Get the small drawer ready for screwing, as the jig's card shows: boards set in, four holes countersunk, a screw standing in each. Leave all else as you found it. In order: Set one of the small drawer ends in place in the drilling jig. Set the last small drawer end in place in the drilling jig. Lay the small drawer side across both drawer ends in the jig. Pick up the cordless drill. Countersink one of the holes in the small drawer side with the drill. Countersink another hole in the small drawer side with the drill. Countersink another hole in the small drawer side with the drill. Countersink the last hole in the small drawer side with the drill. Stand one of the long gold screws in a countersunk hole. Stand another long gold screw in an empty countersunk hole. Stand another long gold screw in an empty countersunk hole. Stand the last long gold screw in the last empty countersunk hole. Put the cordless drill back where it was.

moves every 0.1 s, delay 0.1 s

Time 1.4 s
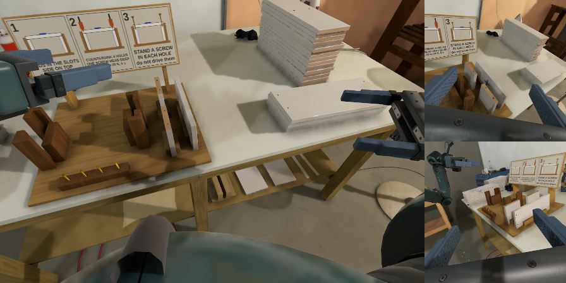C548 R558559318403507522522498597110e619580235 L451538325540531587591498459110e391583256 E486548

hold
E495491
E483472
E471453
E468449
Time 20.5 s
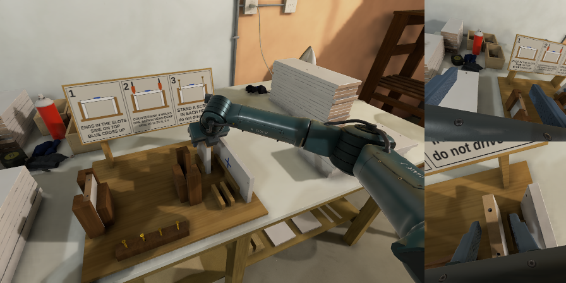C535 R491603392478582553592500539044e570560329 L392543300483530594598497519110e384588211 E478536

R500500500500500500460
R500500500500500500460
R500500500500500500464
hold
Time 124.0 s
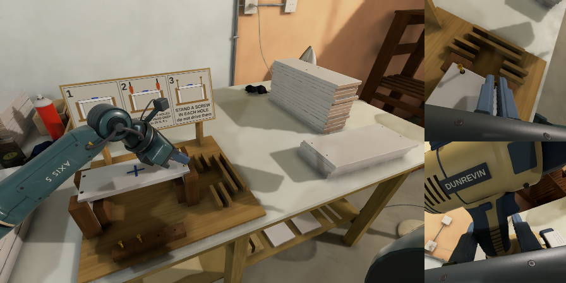C535 R666523369547513587565562456049e625564266 L484590355554575539560499420007e411570275 E478536

hold
hold
hold
L499501499500500500524
hold
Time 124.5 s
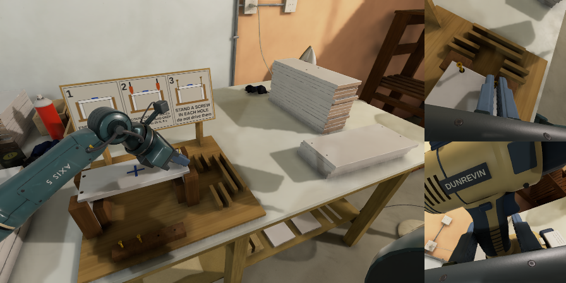C535 R666523369547513587565562456049e625565266 L484591355554575539560499420008e411570275 E478536

hold
hold
L499498499500500500500
hold
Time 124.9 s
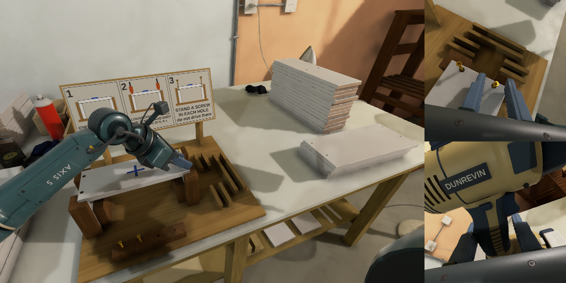C535 R666523369547513587565562456049e625564266 L483591355554575539560499420031e411570275 E478536

hold
hold
L499494500
L499485500
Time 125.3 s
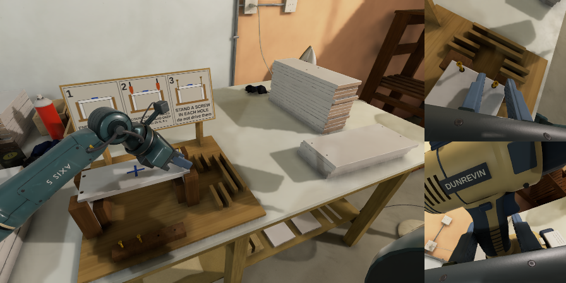C535 R666523369547513587565562456049e625564266 L484590355554575539560499420031e411570275 E478536

L496479493
L490477482
L481481471501500499500
L475490462
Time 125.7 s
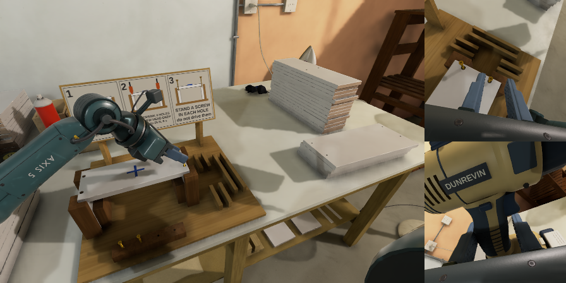C535 R666523369547513587565562456049e625564266 L479581348554574540560499420031e404567273 E478536

L473498457501500498500
L473500455502500498500e468513463
L472503455e470512460
L473507456501501499500
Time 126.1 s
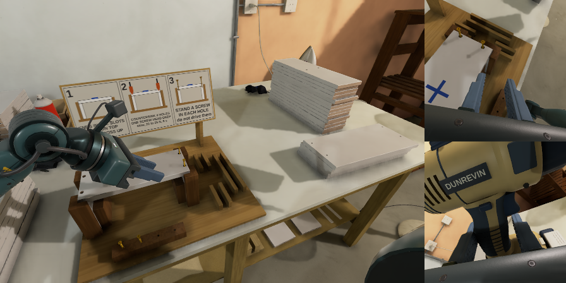C535 R666523369547513587565562456049e625565266 L468581329555572542560500420031e390572257 E478536

L477518462
L483533473501501499500
L490543485
L495547493
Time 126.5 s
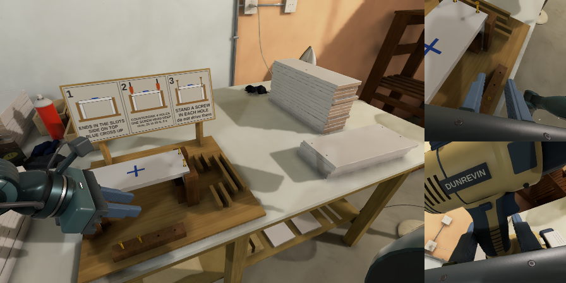C535 R666523369547513587565562456049e625565266 L461593318556571542560500420031e383578240 E478536

L498542498
L499532499
L499519499
L499508499
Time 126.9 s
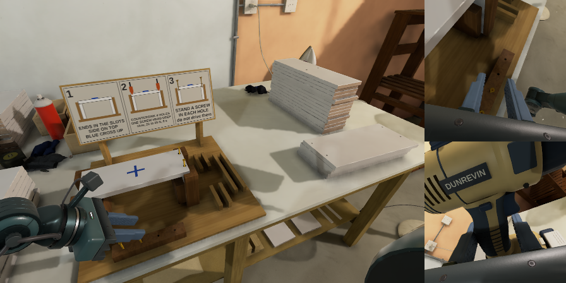C535 R666524369547513587565562456049e625565266 L460608317556571542560500420031e384583235 E478536

hold
hold
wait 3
L500499500
hold
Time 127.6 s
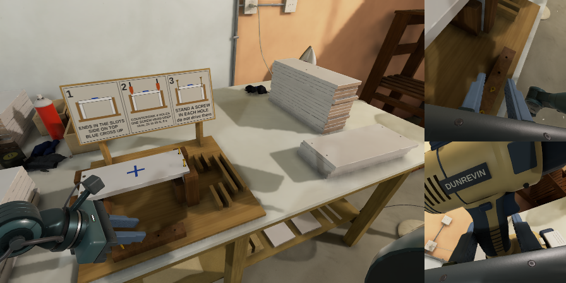C535 R666524369547513587565562456049e625565266 L461608317556571542560500420031e385584235 E478536

hold
hold
L498507498
L498513498
L498516498
